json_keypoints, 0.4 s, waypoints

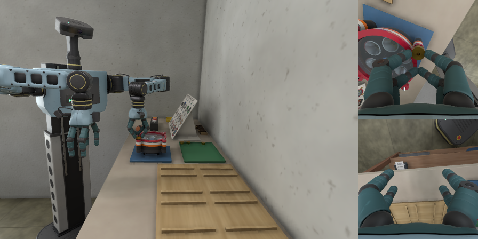R 501 -164 162, 2 1 -100, -66 75 -1, 87, tips 19 -52 131, 19 52 131, -19 52 131, -19 -52 131. L 407 133 124, 0 0 -100, -43 -90 0, 19, tips 19 18 131, 19 -18 131, -19 -6 126, -19 6 127. Base. Camera 1146 -446 422, -62 75 -23, 76 65 5
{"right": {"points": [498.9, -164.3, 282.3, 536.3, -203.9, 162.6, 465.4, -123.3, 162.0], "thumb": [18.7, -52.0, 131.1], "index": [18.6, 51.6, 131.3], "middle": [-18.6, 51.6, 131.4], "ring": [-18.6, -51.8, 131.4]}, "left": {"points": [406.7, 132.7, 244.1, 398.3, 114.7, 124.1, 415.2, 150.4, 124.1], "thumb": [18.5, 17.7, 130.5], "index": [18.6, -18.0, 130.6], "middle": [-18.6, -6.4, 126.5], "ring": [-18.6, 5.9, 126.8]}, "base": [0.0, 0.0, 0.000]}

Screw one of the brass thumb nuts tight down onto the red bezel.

{"right": {"points": [499.1, -164.3, 282.2, 536.5, -204.1, 162.5, 465.4, -123.1, 161.9], "thumb": [18.7, -52.0, 131.4], "index": [18.6, 51.8, 131.3], "middle": [-18.6, 51.9, 131.4], "ring": [-18.6, -51.9, 131.6]}, "left": {"points": [424.6, 143.7, 243.6, 411.7, 144.0, 123.6, 436.7, 143.3, 123.6], "thumb": [18.5, 5.7, 126.4], "index": [18.6, 0.9, 123.3], "middle": [-18.6, -0.8, 123.8], "ring": [-18.6, 0.0, 124.2]}}
